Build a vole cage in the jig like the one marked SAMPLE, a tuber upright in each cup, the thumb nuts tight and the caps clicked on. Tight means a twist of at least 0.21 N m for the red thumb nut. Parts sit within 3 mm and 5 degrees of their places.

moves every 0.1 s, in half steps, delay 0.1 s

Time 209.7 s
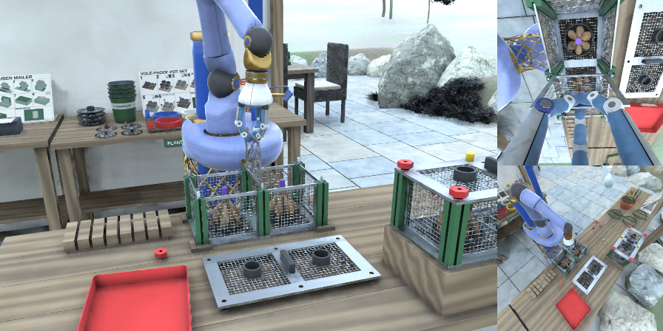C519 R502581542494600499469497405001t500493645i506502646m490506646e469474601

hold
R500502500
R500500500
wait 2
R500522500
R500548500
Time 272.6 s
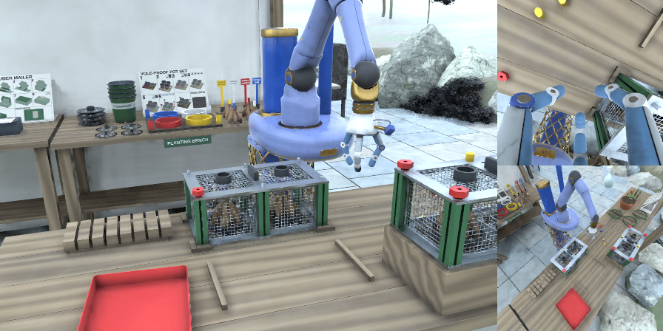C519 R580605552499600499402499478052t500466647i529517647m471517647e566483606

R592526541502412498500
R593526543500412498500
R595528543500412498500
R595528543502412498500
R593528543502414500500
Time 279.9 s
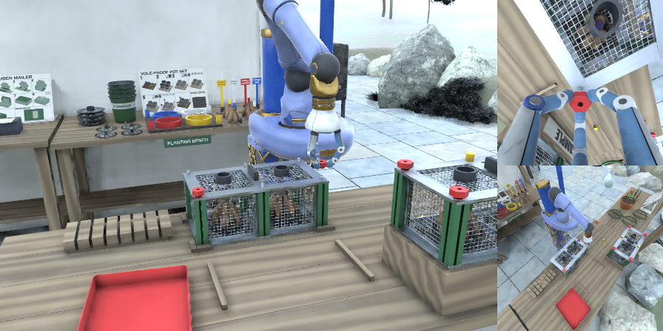C519 R547597533500600500569500573023t500481646i517510646m483510646e518492596

hold
R502500500
hold
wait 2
R502512502e491506495
R502526502498500498500
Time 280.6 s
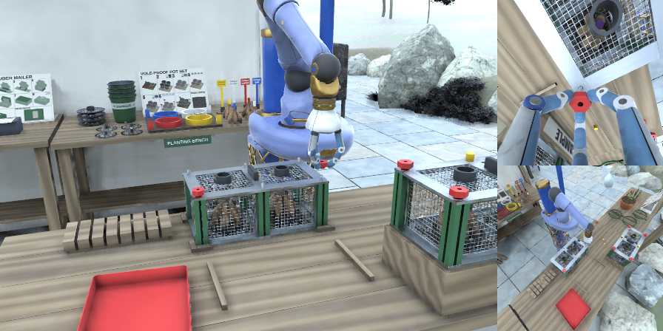C519 R548597533500600500569500573023t500481646i517510646m483510646e518492596

R502528500
R502522502498500500500
R500518502
R500516500
hold
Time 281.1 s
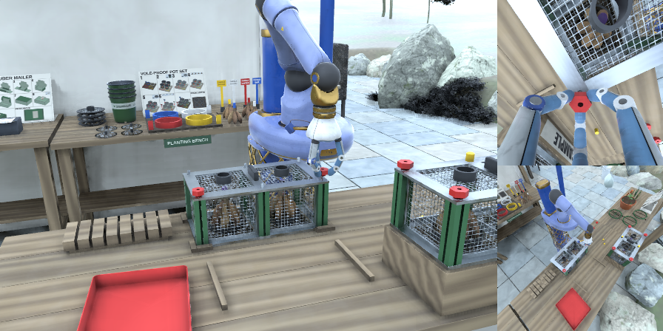C519 R548603533500600499569501573023t500481646i517510646m483510646e517494593

hold
Rt500517491i478487486m522487487
hold
hold
R498498500t500519491i475485485m525485485
R498484500t500521490i473484483m527484483
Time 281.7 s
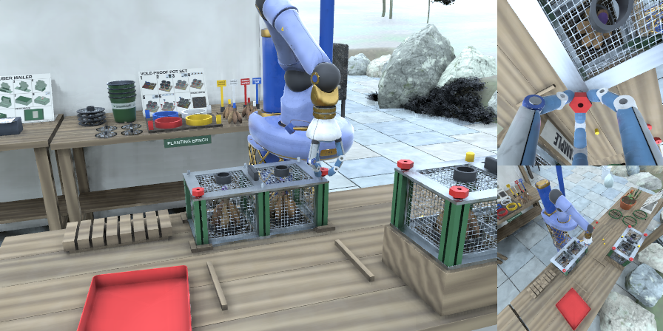C519 R548603533500600499569501573023t500482645i517510645m483510646e517494593

R500474500t500522489i473484482m528484482
R500470500t500522489m527485483
R500480500t500520490i475486484m525485484
Rt500519490i476486485m524486485
Rt500518491i477487486m523486486
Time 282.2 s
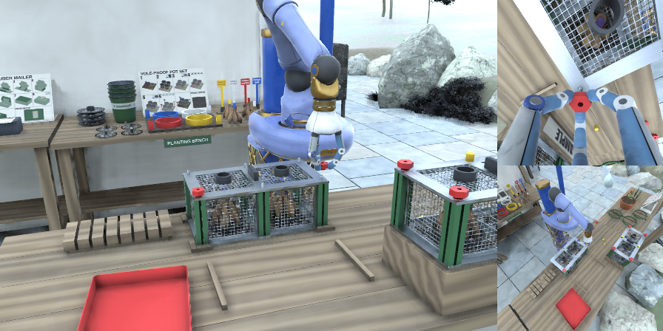C519 R548598533500600499569501573023t500481646i517510646m483510646e517492596

Rm523487487
Ri478487487m522487487
Rt500517491
hold
hold
R500512500500500498500
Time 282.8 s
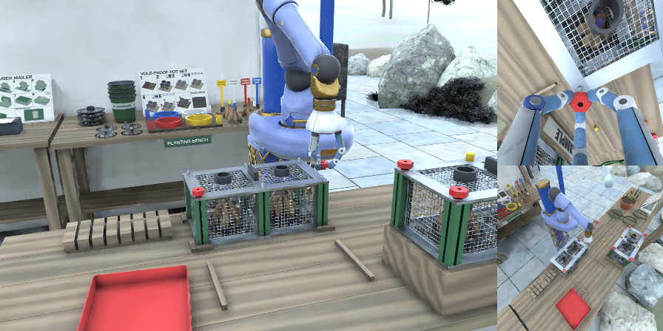C519 R548598533500600499569501573023t500481646i517510646m482510646e517492596

R498524500t500517492i479488488
R498526498
R498520498
R500516500
R500512502498500500500m521488488
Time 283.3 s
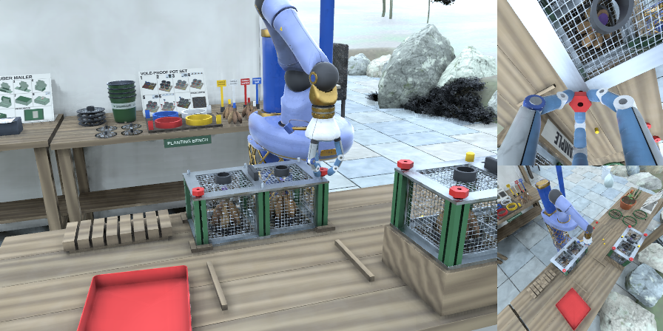C519 R548603533501600499569500573023t500481646i517510646m482510646e517494594

R500508500t500516492
hold
Ri480488488
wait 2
R500502500
R500506500500502500500
R500504500500518500500
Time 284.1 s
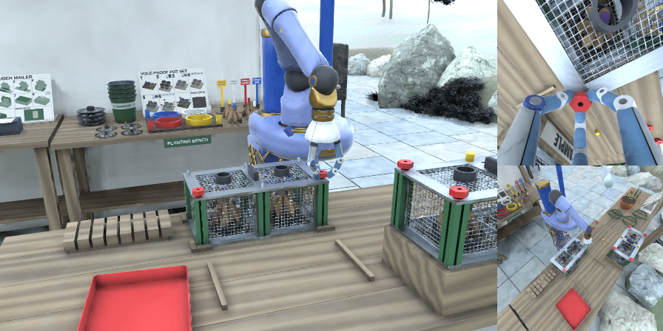C519 R548604533501600498569501573023t500481646i517510646m483510646e517494593

R500504500500538500500
R502504500502572498500
R502504500502602498500t500517492i478489488m521487488
R500504500500618498500
R502504500500624500500
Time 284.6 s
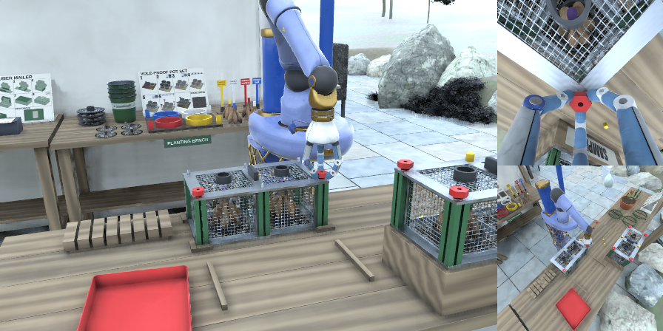C519 R548604533502600498595499533023t500481646i518509646m483510646e521492593

R502502500502624498500
R502502498502622498500
R502502498502622498500
R502502498500622498500
R502502498500622498500e528496501
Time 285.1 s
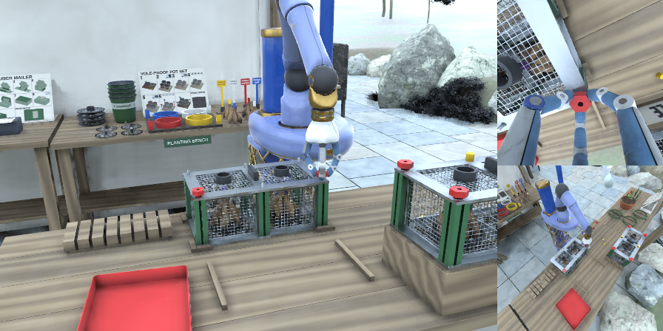C519 R548605533501600498572498430023t500481646i517510646m483510646e531489594

R502502498500624498500t500516492m520488488
R502502498502622498500
R502502498502622498500
R502502498502622500500
R502502500500622500500
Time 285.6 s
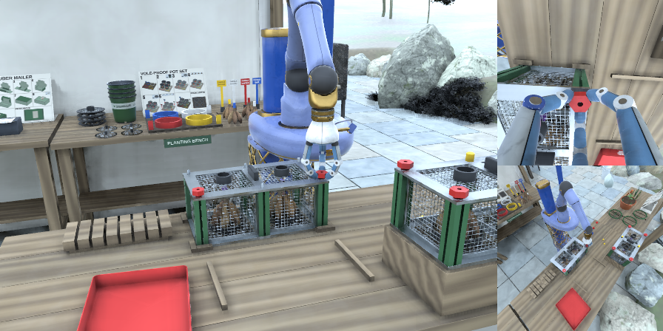C519 R548605533502600498471499404023t500481646i517510646m483510646e540488594

R502502500500622498500
R502502500500622498500
R502502500502622498500
R502502500502622500500
R502502500502622500500
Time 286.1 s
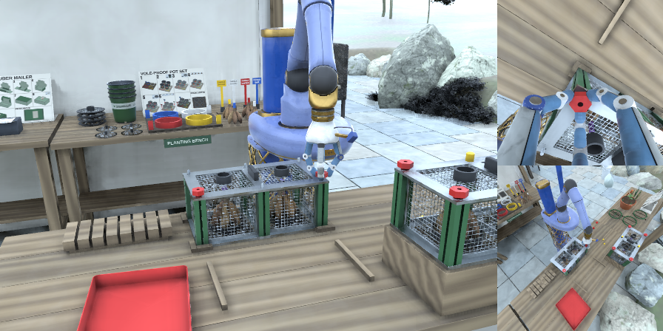C519 R548605533502600498402501483023t500481646i517510646m483510646e548487595

R502500500500620500500
R502500500500622498500e528502501
R502500500500622498500
R502500500502622498500
R504500500502622500500
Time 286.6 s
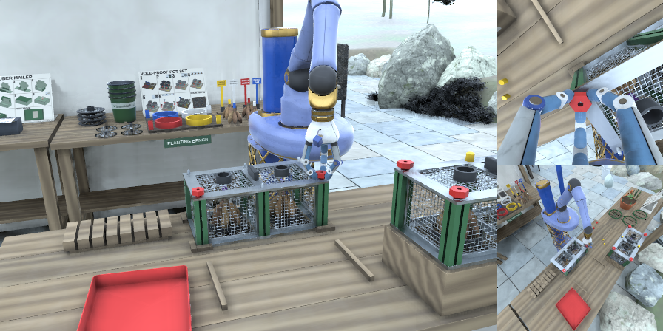C519 R548605533502600498440502580023t500481646i517510646m483510646e557488595

R504502500502622500500e550514499
R504502502502616498500t500513494i483492491m515489491e574526499
R504500502502590498500t500504499i494497498m505496498e594540497
R506500499500558500500t500499500i500501500m500501500e596550497
R506500497500528500500i501501500m499501500e564536498
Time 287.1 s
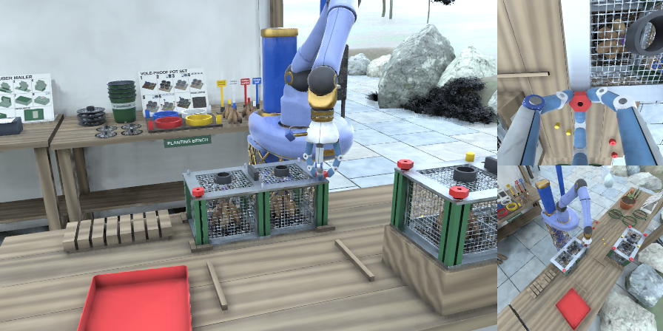C519 R547605533502600499536501593024t500480646i518509646m483510646e573494594

Rt500499499i500502500m498501500
R502502500500502500500t500499499i499502499m497501500
Rt500495499i502504499m494503500
Rt500490500i507507499m492504500
Ri507507500m492504501
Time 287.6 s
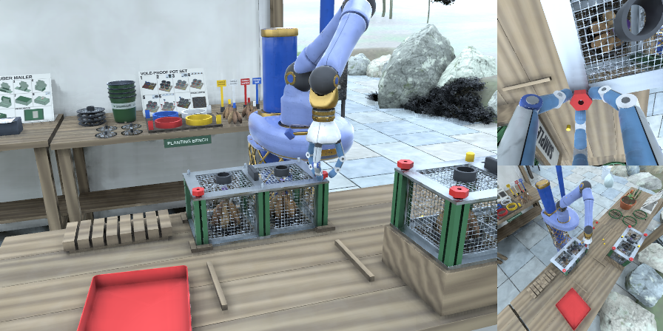C519 R548605533501600498548501588031t500477646i522511647m480512646e581498594

Ri505504500
R498498500500496500500i501500500
R496492500502482502500t500499501e510508501
R494488501504462502500e510508501
R498492500502430502500
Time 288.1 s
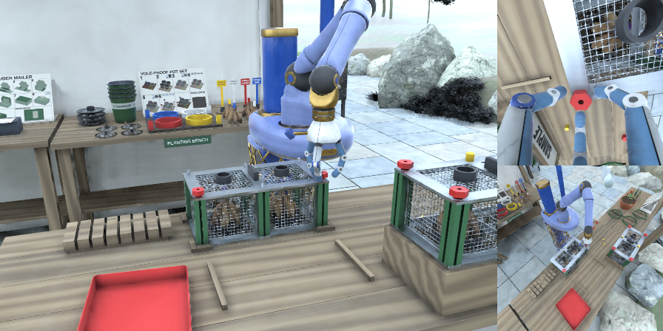C519 R547604533501600499543501590048t500468646i528516646m473516647e581499594

R498496500500404500500
R498500502500388500500
R500500502500386500500e454472502
R500500500500386500500
R498498498500386500500
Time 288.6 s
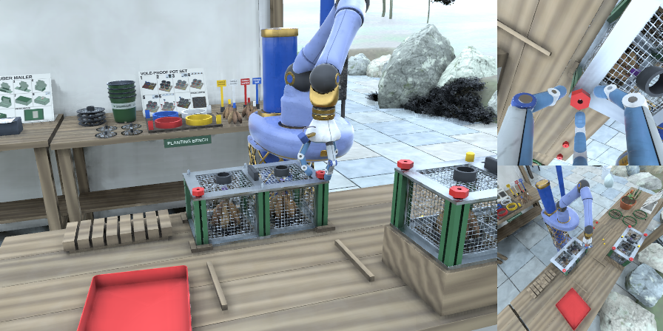C519 R547604533500600500461500592048t500468647i528516646m472516647e575495594

R500498500500386498500
R500498500500386498500
R500500500500386500500
R500500500500386500500
R500500500500386498500
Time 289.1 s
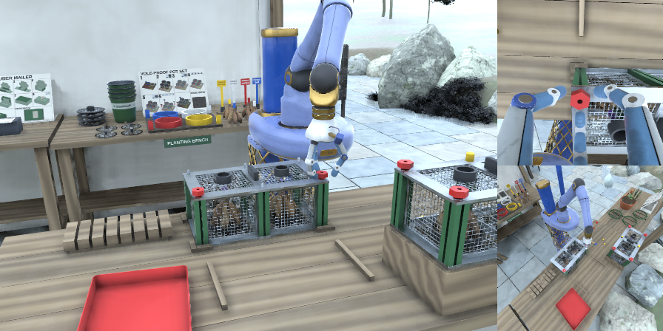C519 R547603533500600500401500513048t500468647i528516646m472516647e565490595

R500500500500386498500
R500500500502388500500
R500500500502386500500
R500500500500386498500
R500500500500386498500
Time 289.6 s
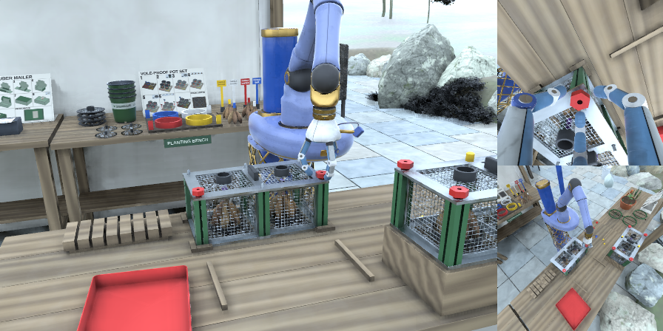C519 R548603533500600500438500421048t500468647i528516646m472516647e556488595

R500500500500386500500
R500500500500386500500
R498498502502388500500
R500498500502386498500
R500500500502384498500
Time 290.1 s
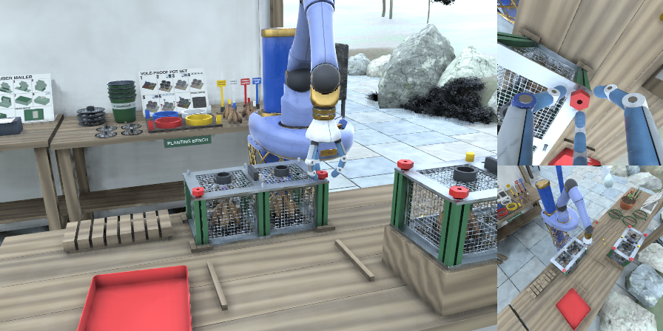C519 R548603533500600500536500407048t500468647i528516646m472516647e548487595

R500502500500386500500
R500502500500386500500
R500502500500390498500t500504500i498499501m503498500
R500502500500410498500t500509500i493496501m508495500
R500504500500434500500t500513500i490494501m511494500
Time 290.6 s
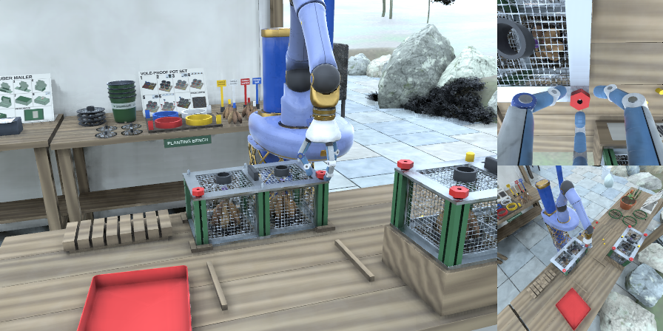C519 R548604533500600500599500484047t500468647i528516646m473516647e540488594

R500502500500464500500t500504499i497498499m502499499
R500500500500492500500t500509497i488493495m512493495
R500500500500518500500t500517492i478488488m522487488
R500500500500538500500t500526486i469482479m531482479
R500500500500570500500t500527485i468482477m531482477
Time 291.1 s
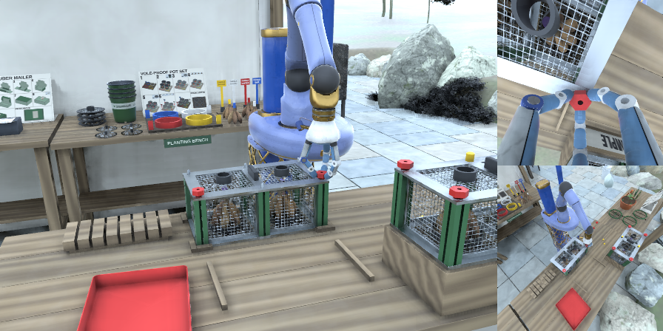C519 R548604533500600500600500509024t500480646i518510645m483510645e538488594

R500498502500598500500
R500498502500614500500m530482478
R502498500500616502500t500525486i469483478
R502498500500616502500m529482479
R502498500500616500500
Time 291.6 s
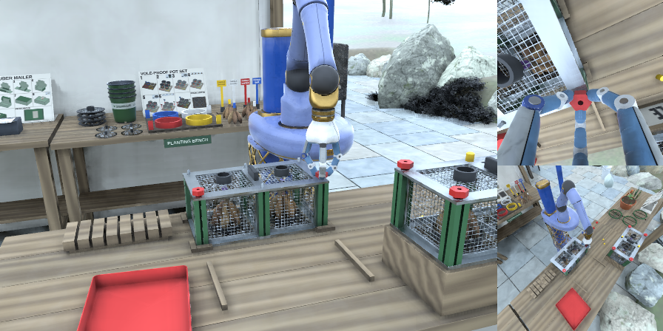C519 R547604533500600500573500432022t500481645i518510645m484510645e544488594

R502498500500616500500i470484479
R502498500500616500500
R502498500498614502500
R502498500498616502500
R502498500500616500500t500524487i471484480m529483480
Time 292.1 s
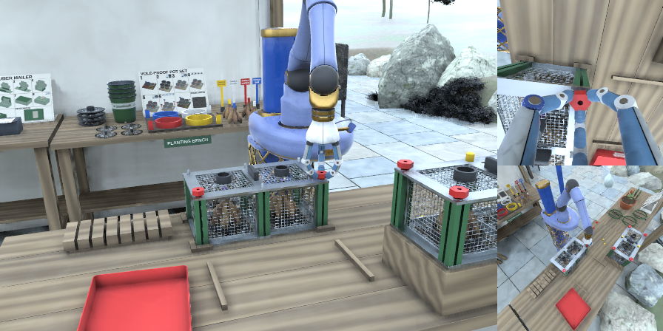C519 R547604533500600500477500403022t500481645i517510645m484509645e552488594

R502498498500616500500e538508500
R502498498500614500500
R502498498498614502500
R500498498500616502500
R500498498500616500500t500523488i472483481m529483480
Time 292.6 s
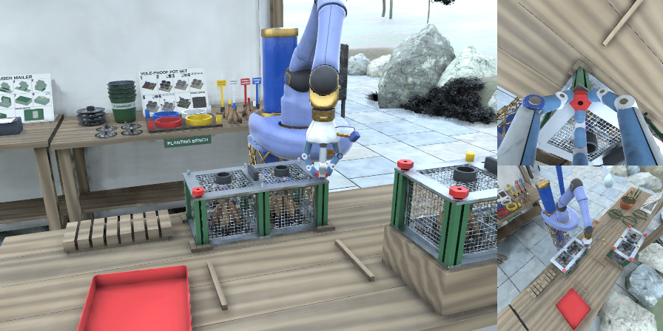C519 R547605533500600500404500471022t500481645i517510645m483510645e561490594

R500498498498614500500
R500498500498614502500
R500498498500616502500t500522488i473484482m528483481
R500498498500616500500m527483481
R500498500500616500500
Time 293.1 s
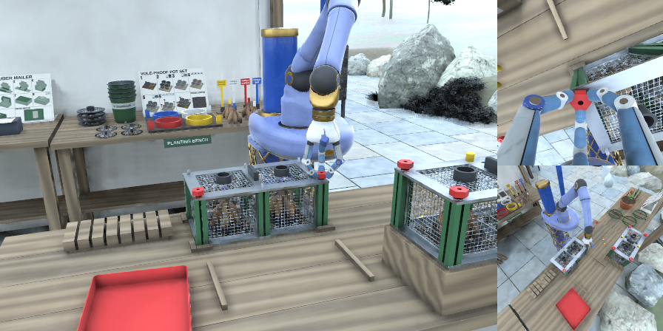C519 R547605533500600500427500569023t500481645i518510645m484510645e570493594

R498498500500614502500t500521489i473484483m526484482
R500498500500616502500i474485483
R500498500500612500500t500516492i479488488m520487487
R498498500500586500500t500506498i492496497m507495497
R498498500500556500500t500499500i500501500m499500500e532522497
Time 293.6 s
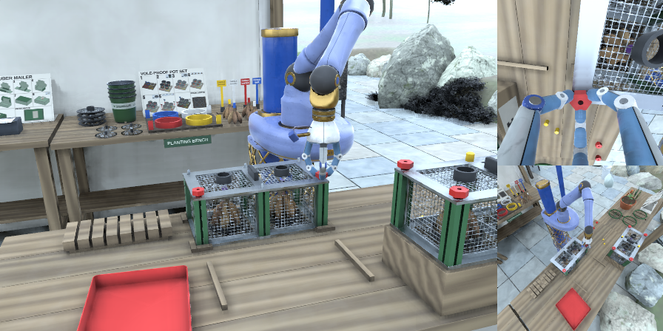C519 R547605533500600500523500597023t500481646i518510646m484510646e580498594

R500498500500528500500t500499500i501501500
Rt500498499i501501499m499501499
Rt500498499i501501499m498501499
Rt500494500i504503500m494503500
Rt500491501i508505501m491505501
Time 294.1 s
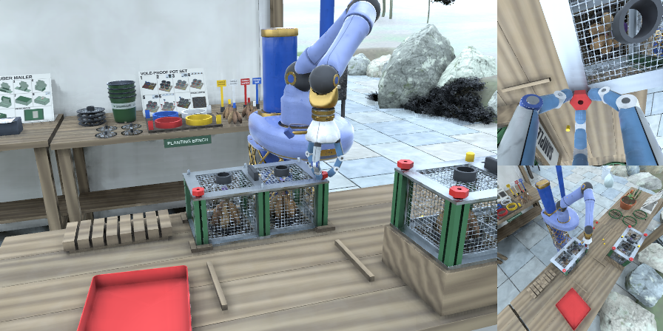C519 R547604533500600500548500588029t500478646i520511646m481512646e584501593

Ri506504501m492504501
hold
R500500500500496500500t500498500i502501500
R498496500500482500500
R498494500500462500500t500499500
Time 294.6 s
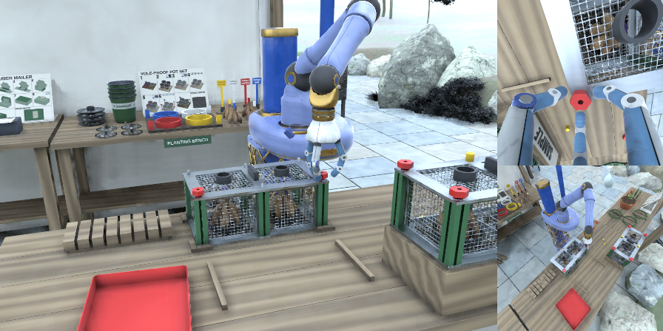C519 R547604533500600500547500588046t500469646i527516647m473516646e584501593

R498496500500430500500
R500498500500404500500
R500498500500392500500
R500500502500388500500
R500500500500386500500
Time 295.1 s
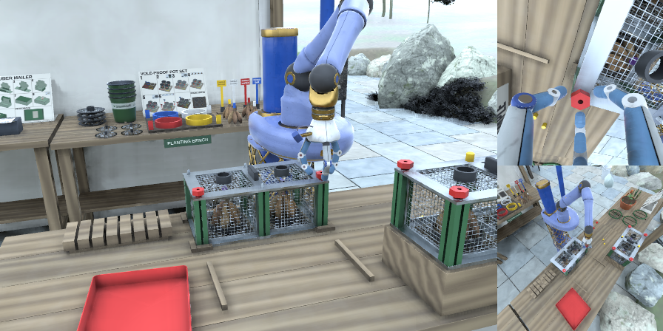C519 R547604533500600500482500598047t500468646i528516646m472516646e578496594

R500500500500388500500
R500498500500386500500
R500498500500388498500
R500498500500388498500
R500500500500386500500
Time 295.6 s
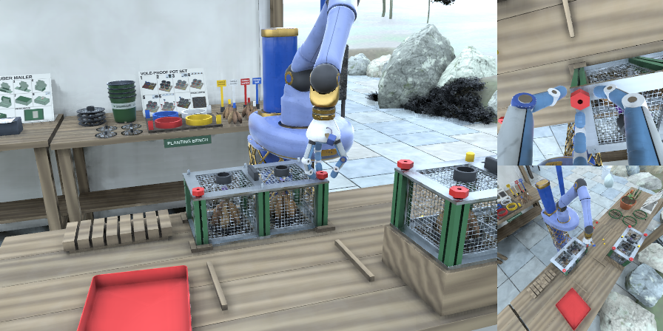C519 R547604533500600500406500535048t500468646i528516646m472516646e568491594

R500500500500386500500
R500500500502388498500
R498500500502388498500
R500500500500386500500
R500500502500386500500
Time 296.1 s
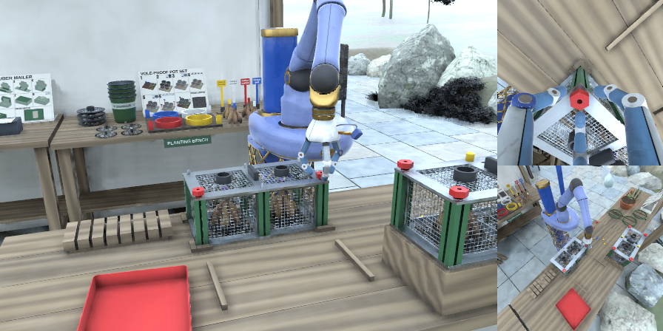C519 R547604533500600500422500438048t500468646i528516646m472516646e559489594

R500498500500388498500
R500500500500388498500
R500500500500388500500
R500500500502386500500
R500500500502388500500
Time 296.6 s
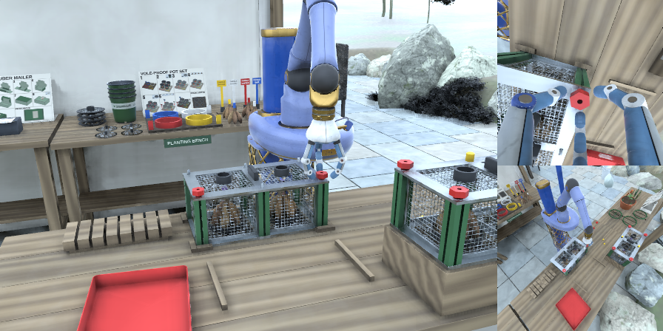C519 R548604533500600500513500401048t500468646i528516646m472516646e551487595

R500500500500388500500
R500500500500388498500
R500500500502388498500
R500502500502392500500t500502500i498499500m502499500
R502504500500410500500t500508500i493496500m507496500
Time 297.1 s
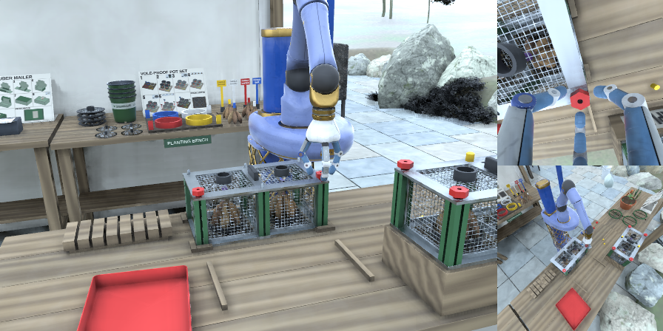C519 R548604533500600500592500460048t500468646i528516646m472516646e543487594

R500504500500434500500t500512500i490494500m510494500
R500502500500464500500t500511500i490494500m510494500
R500500502500492500500t500507498i491495497m509495497
R500500502500516500500t500515493i480488489m520489489
R500500500500538500500t500518491i478487486m521488487
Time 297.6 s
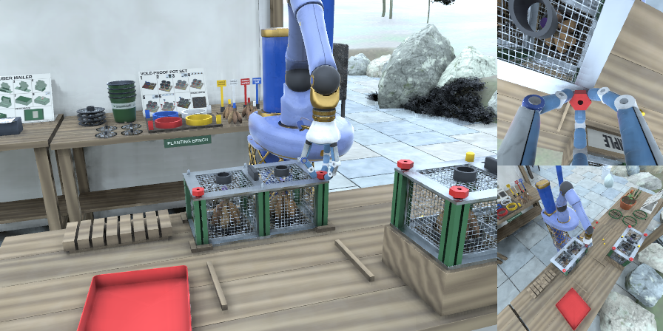C519 R548604533500600500600500509026t500479647i519511647m482510647e539488594

R500498500500570500500t500516492i480489488m519489489
R500498500500598500500e532498503
R500498500498612500500t500516492i479488488m519488489
R500498500498614500500t500519490i476487485m522486486
R500498500500614500500t500521489i474485483m524485484
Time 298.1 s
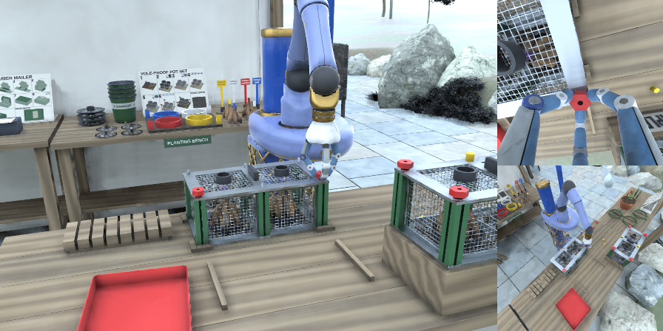C519 R548605533500600500583500445023t500480646i518510646m484510645e545488594

R500498500500614500500t500522488i473484482m526484482
R500498500500614502500
R500498500500614502500i473485482m525485483
R500498500500616500500
R500498500500614500500
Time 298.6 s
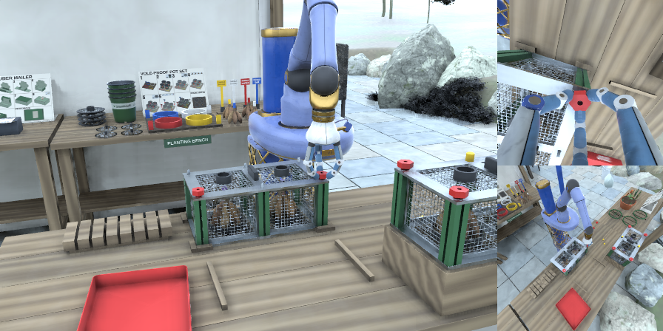C519 R547605533500600500495500400023t500480646i517510646m484509645e553488594

R500498500500614502500
R500498500500614502500
R500498500498614502500
R500496500498614502500
R500496498500614500500
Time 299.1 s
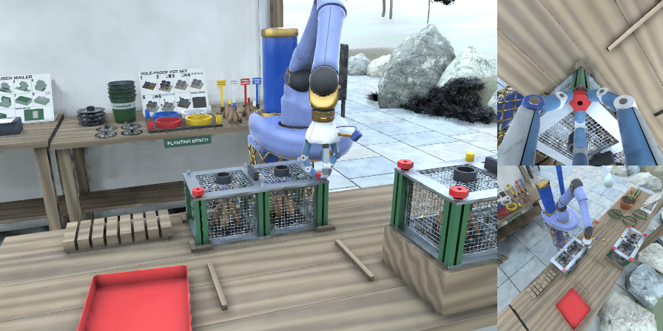C519 R547605533500600500411500454023t500480646i517510646m483509645e561490594

R500498498500614500500
R500498498500612502500
R500496500500614502500i475484483e544516500
R500496500500616502500
R498498500500614502500
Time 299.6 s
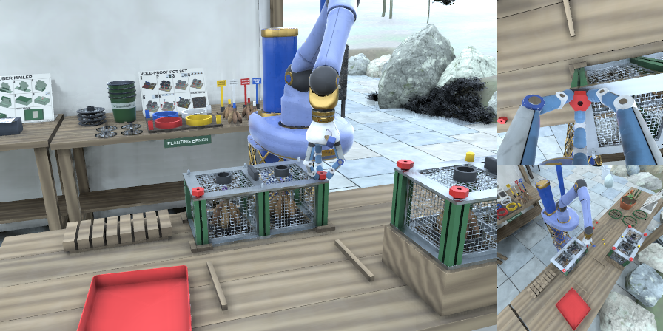C519 R547605533500600500415500553023t500481646i517510646m483510645e570493594

R498496498500614500500
R498496498500614500500
R498498500500614502500
R498496500500610502500t500516492i480488488m519487488
R498496500500586502500t500506498i493496497m507495497
